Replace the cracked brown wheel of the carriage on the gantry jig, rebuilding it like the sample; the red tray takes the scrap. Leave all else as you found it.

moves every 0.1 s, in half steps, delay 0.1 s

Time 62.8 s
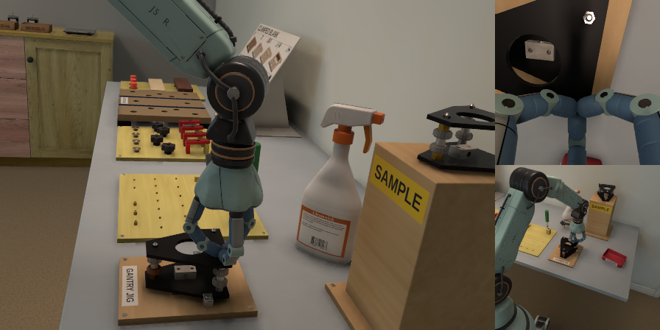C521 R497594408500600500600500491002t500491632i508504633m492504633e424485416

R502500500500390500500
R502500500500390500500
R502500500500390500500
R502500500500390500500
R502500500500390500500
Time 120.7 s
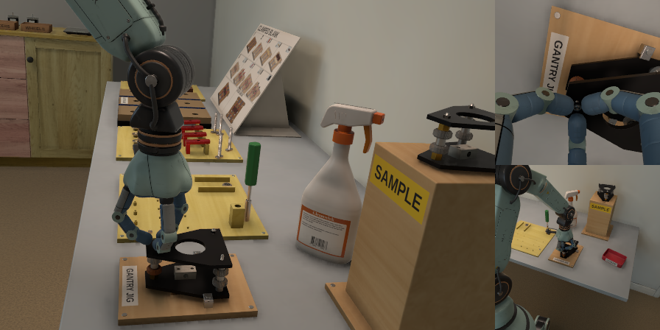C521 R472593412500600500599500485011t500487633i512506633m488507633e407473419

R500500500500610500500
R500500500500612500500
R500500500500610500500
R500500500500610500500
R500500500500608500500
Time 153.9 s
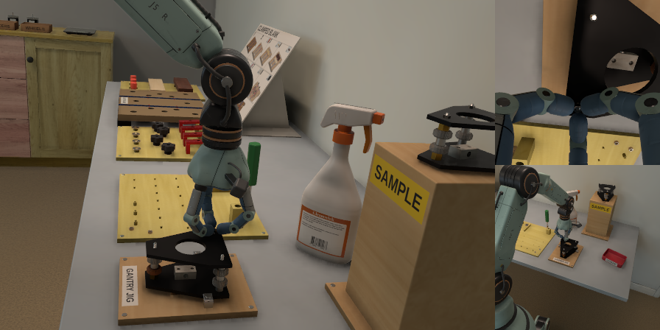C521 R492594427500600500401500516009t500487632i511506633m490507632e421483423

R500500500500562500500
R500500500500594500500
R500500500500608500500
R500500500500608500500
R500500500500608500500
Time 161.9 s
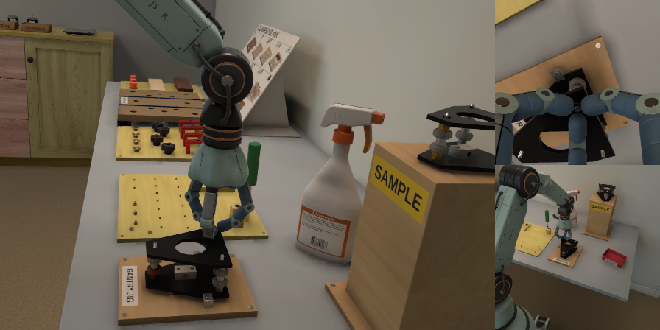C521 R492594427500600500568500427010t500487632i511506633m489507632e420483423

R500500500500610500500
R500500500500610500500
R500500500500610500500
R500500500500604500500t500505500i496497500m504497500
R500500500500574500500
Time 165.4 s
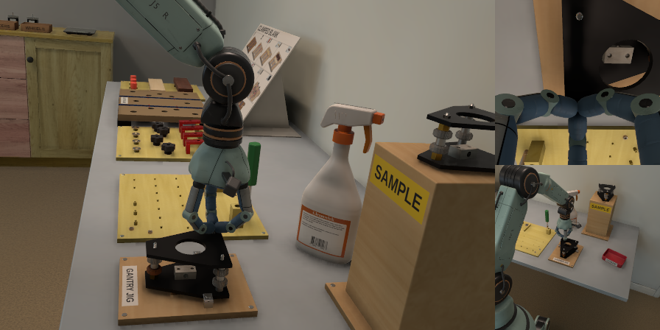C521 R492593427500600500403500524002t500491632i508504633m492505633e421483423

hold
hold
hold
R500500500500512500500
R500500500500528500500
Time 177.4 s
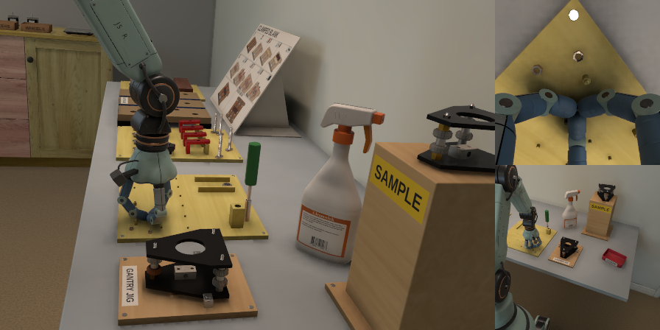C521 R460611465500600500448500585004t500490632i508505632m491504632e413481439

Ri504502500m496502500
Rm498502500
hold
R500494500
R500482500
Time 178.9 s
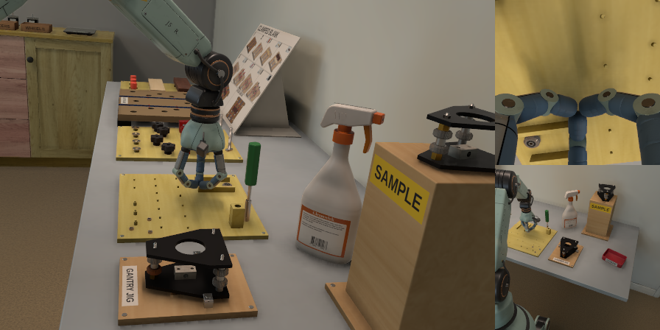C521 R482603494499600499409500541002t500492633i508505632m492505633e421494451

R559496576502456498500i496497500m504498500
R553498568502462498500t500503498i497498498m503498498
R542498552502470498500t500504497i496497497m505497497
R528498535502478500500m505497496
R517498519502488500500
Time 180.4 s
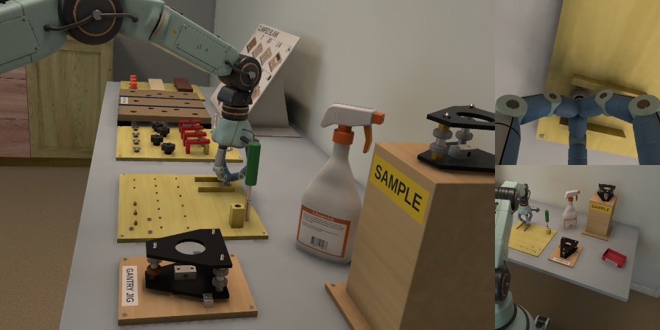C521 R496606513500600500400500502000t500493634i507504633m493504634e431517463

R498512500
hold
Rt500506496i494496495m507496495
Rt500508495i492495494m509494493
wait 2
R494504500
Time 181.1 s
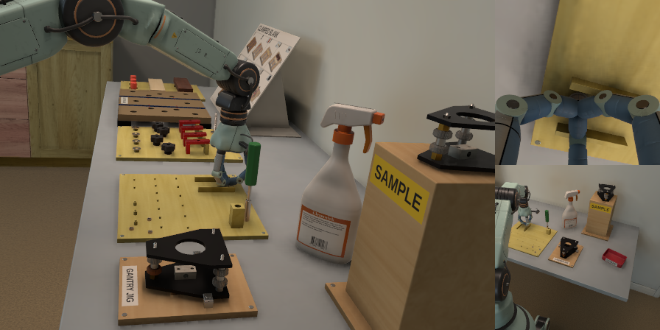C521 R496608513500600500400500501000t500494634i506504633m493504634e431518463

R488504499
R480502499
R476502499
R472502497
R470504497
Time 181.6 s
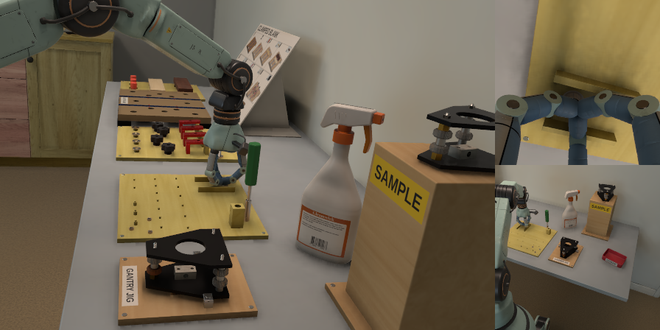C521 R491608513501600500400501501000t500494634i506504633m493504634e429514463

R468502499
R468502499
R468502499
R468500497
R470502497
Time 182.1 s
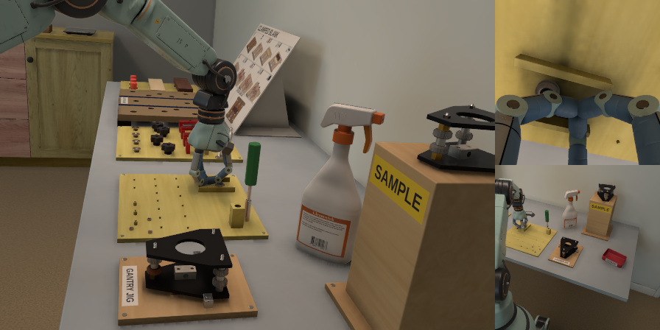C521 R483609513501600500400501501000t500494634i506504633m493504634e425507462

R470502499
R468502499
R468502499t500503498i497498498m504498498
R470500499
R470500497
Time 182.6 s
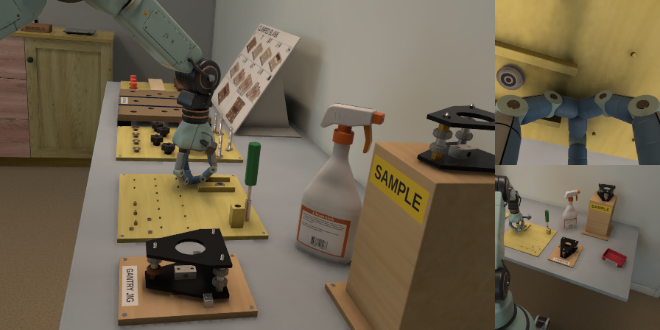C521 R474609512500600500400500501000t500494634i506504633m494504633e421501462

R470502497t500503497m504498497
R470502499i497498497
R472504499
R474504499
R480502499
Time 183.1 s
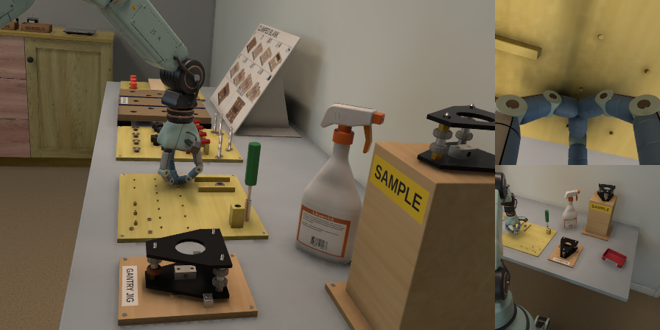C521 R466610512500600500400500501000t500493633i507504633m494504633e417497461

R486502499t500503498m503499497
R492502500
Ri497499498
hold
hold
R500488500t500502498
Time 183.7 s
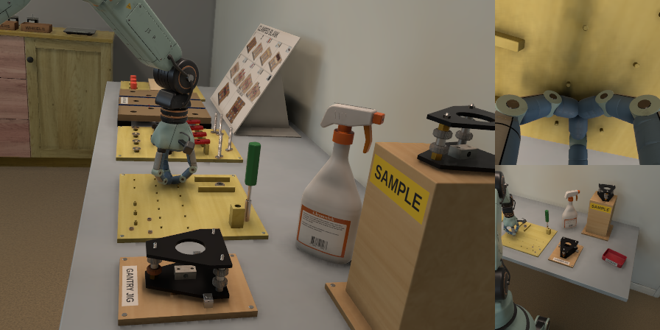C521 R463610512500600500400500501000t500494633i506505632m493505633e416496461

R502474500
R506460500
R512452499500500502500
R512458499
R512472501
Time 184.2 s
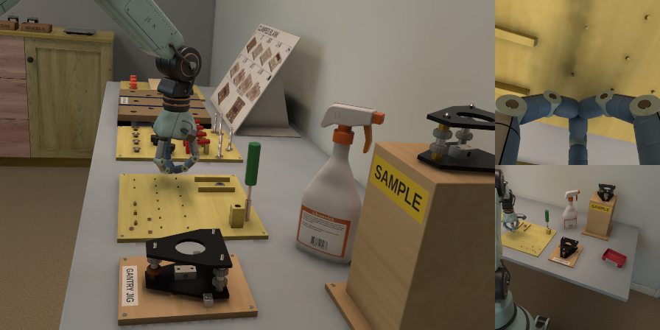C521 R464602512500600500400500501000t500493633i506505632m493505633e414493459

R508484502
hold
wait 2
Rt500499501i500500501m501500501
Rt500483512i512507510m489506510
Rt500461518i537521519m467520519
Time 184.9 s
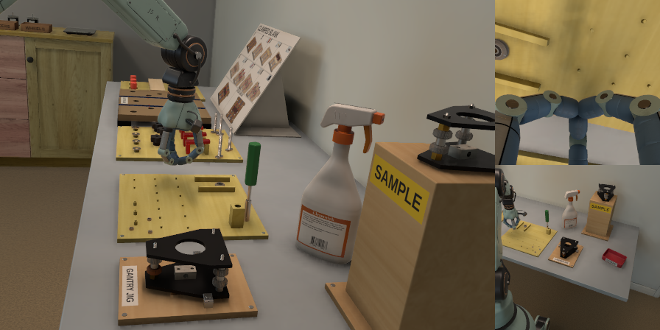C521 R466598512499600500400499501000t500493633i506505633m493505633e414492458

Rt500437514i553530515m446531515
Rt500448505i549528506m454526507
Rt500465497i535520496m467519496
Rt500481495i519510495m481511494
Ri509505497
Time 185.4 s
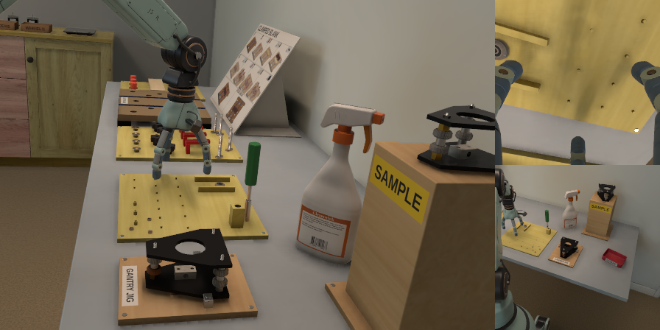C521 R466598512499600500400499501126t500428650i562537650m441535651e414492458

Rt500494498i503501499m493503498
Rt500500499m499500499
R504500500500508500500t500515500i490494500m510493500
R510502502500518500500
R516502501500528500500i491495499m510494500
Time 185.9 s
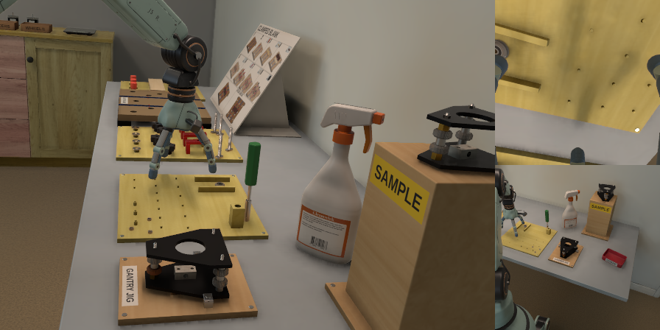C521 R466598512499600500400499504141t500422647i569540647m432539647e414492458

R520500501500534500500t500506499i492495499m509495499
R522500501500536500500i491495500m510495500
R524502503500536498500t500504500i490494500m510494500
R522502503500536498500t500505500i490494500m511494500
R520500501500536500500t500507500i490494500m510494500
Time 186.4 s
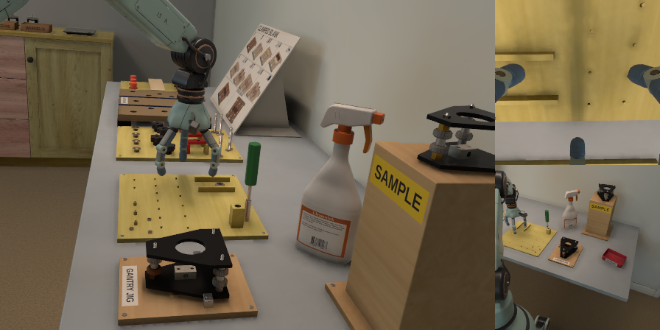C521 R472598512500600500406500534107t500436646i553531647m448530647e417495459

R520502501500536500500t500508500i490494500m510494500
R522502503500534500500t500508500i490494500m510494500
R522500503500534500500t500508500i490494500m510494500
R522502501500536500500t500509500i490494500m510494500
R522502501500536500500t500509500i489494500m510494500
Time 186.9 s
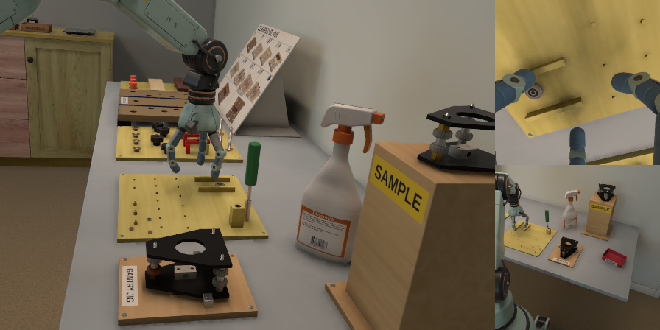C521 R478599513500600500423500564078t500447647i539522647m463521647e420499460

R522500503500536500500t500512500i489494500m511494500
R520502503500536500500t500512500i489494500m511494500
R520502501500536498500t500512500i489494500m511494500
R520500501500536500500t500512500i489494500m511494500
R520500503500536500500t500512500i489493500m511494500
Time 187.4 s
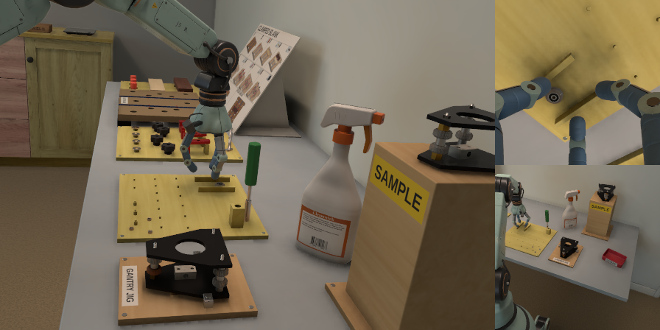C521 R484599513500600500449500586044t500464647i524514647m478513647e423503461

R522502503500536500500t500512500i490494500m505497500
R522502501500534500500t500512500i494497499m505497499
R522502501500534500500t500512500i496498499m504498499
R522500501500536498500t500501499i496498498
R520502501500536500500t500503498i492495497m508495497
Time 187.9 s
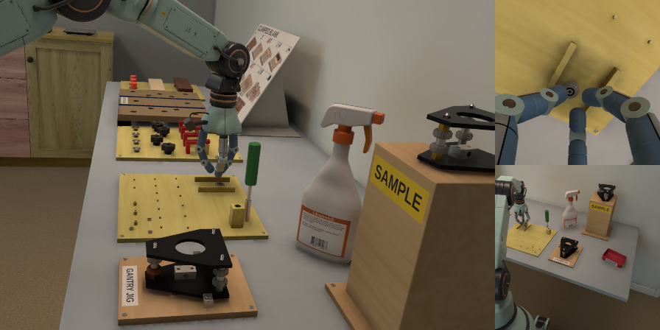C521 R490599514500600500481500598015t500482647i512507647m488507647e426509462

R522500503500536500500t500502499i499499499m501499499
R522502503500534500500t500507499i497498498m504498498
R522502503500536500500t500508498i495497497m506497497
R520502501500534500500t500502501i503502502m498501502
R518500501500528498500t500499501i500500501m500500501
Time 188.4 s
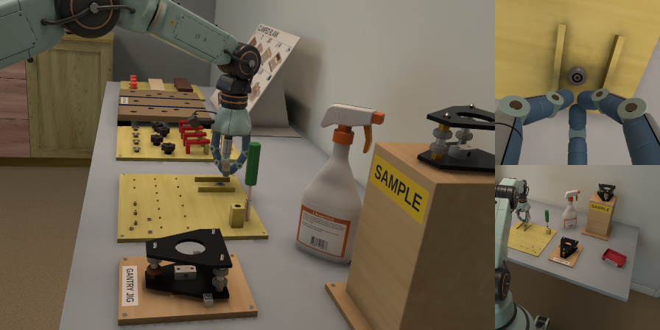C521 R495599515499600500516500599003t500488645i507504644m493504644e430515463

R512500499500520498500t500501499i496498498m504498498
R504500500t500500501i502502501m498502501
Rm497502501
hold
Ri502501501
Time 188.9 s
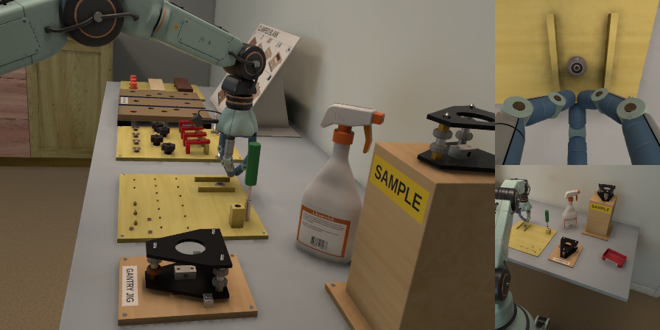C521 R498600515500600500531500595005t500489646i509505646m492505646e431518463

R500504502
R500512504
R498518504
R498522504
R500524502
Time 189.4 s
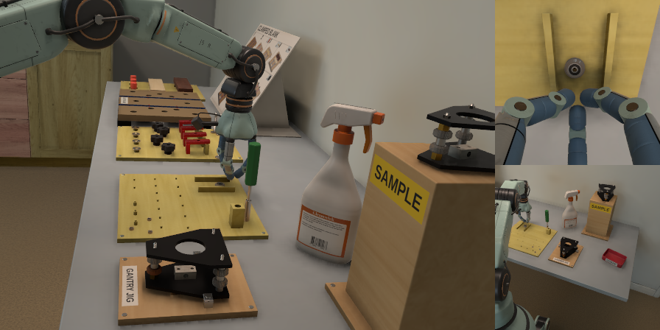C521 R498602515500600500531500595007t500488647i510506646m490506646e431519464

R500520500
R498514500
R496510500500500502500
R494508498
R492504496
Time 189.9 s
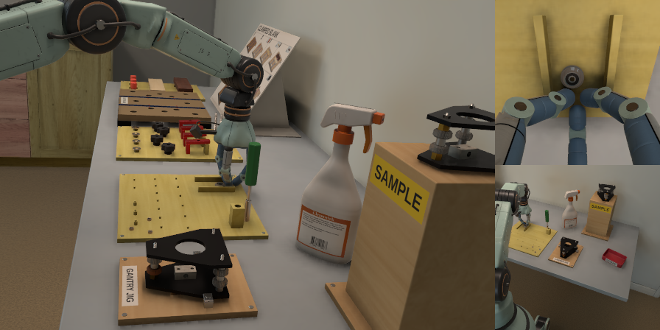C521 R497607516500600500530500595007t500488647i510506646m490506646e431521465

R488500499
R484500499
R480500497
R476500495
R474500495
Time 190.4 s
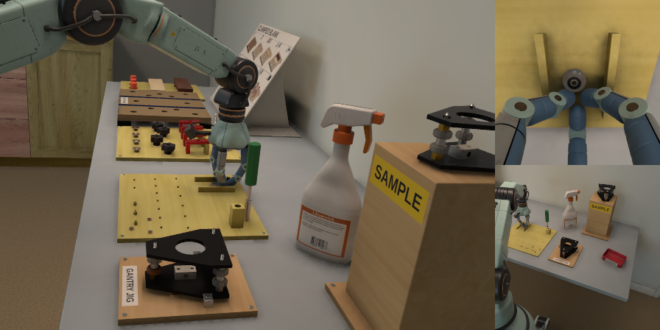C521 R494607515500600500530500595007t500489646i510506646m490506646e430517464

R472498495
R472500495
R474500495
R474500495
R474500495
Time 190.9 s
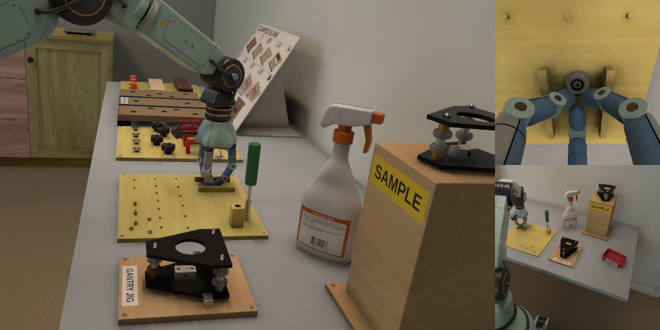C521 R486607514500600500530500595007t500489646i510506646m490506646e426509463

R474500495
R474500495
R474500497
R476498501
R476500503
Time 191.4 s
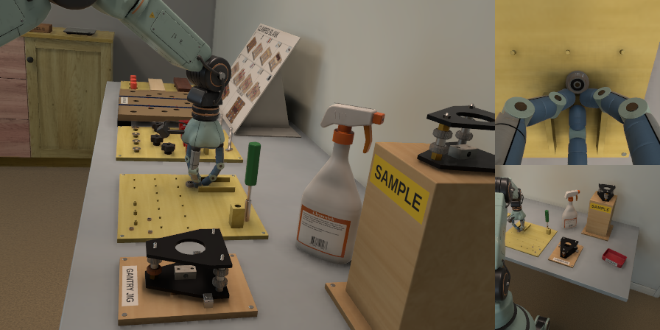C521 R479607512500600500530500595007t500489646i510506646m490506646e423503461

R478500505
R478500505
R480500505
R478500505
R478500505
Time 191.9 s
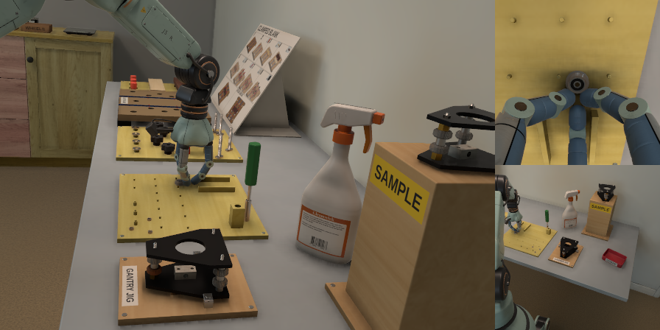C521 R473607513500600500530500595007t500489646i510506646m490506646e420500462

R480500503
R482500503
R488500503
hold
hold
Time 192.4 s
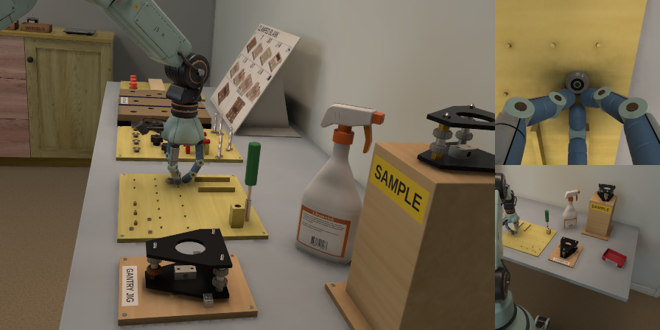C521 R468607514500600500531500595007t500489646i510506646m490506646e418498462

R500498500
R500490500
R502480500
R502466492
R501456480
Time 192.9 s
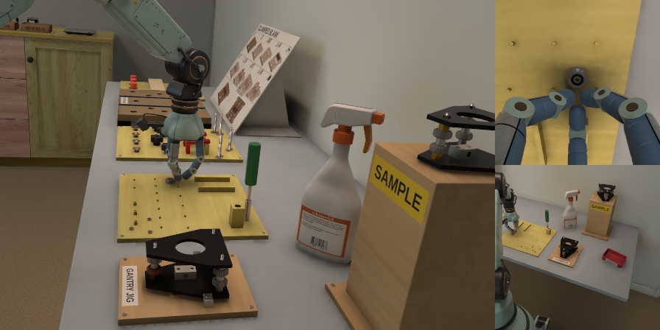C521 R468604514500600500530500595007t500489646i510506646m490506646e417497461

R505454466
R506460458
R506472464
R503482476
R502492490
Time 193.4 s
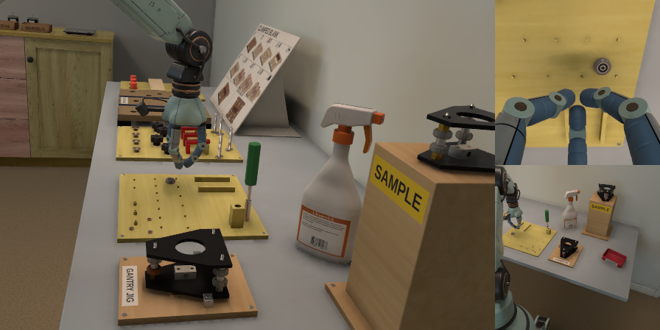C521 R469594505500600500530500595007t500489646i510506646m490506646e414489454

hold
R500500500
hold
Rt500499500
Rt500489504i509505504m491505504
Rt500467507i525515507m475515507
Rt500449505i544525505m456525505
Rt500445498i544525500m456525500
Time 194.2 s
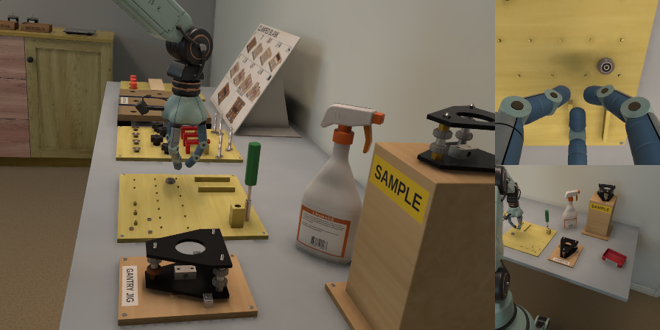C521 R469593505499600500530500595027t500477650i518510650m482510650e414488454

Rt500460494i533519497m467519497
Rt500478494i524514493m475514493
hold
Rt500496498i509505496
hold
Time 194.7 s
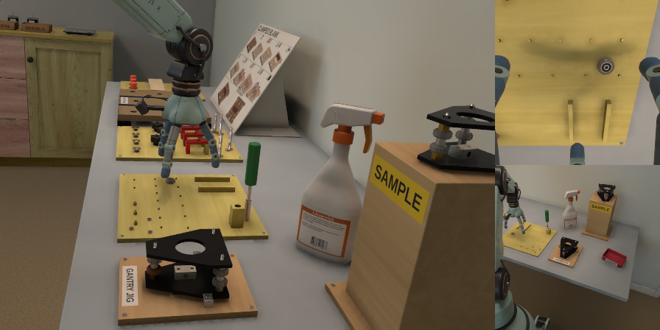C521 R469593505499600500530500595141t500420648i567538648m432539648e414488454

R500500498t500504500i496498499m504498499
R503498488t500516500i490494500m510494500
R505496474t500514500i490494500m510494500
R508494452i490495500m510495500
R513492431t500505500i491495500m510495500
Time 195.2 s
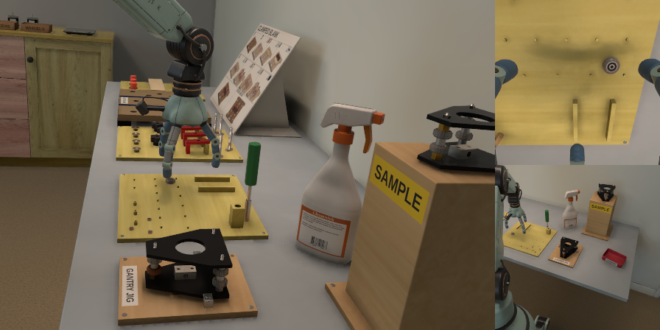C521 R470593502500600500530500595125t500431647i562535647m438535647e414487452

R516492415t500504500i491495500m509495500
R518492405t500505500i497498500m504498500
R518490401t500506500i497498500m503498500
R518488401t500498500i496498500m504497500
R520488399498500498500t500500499i498499500m501499500
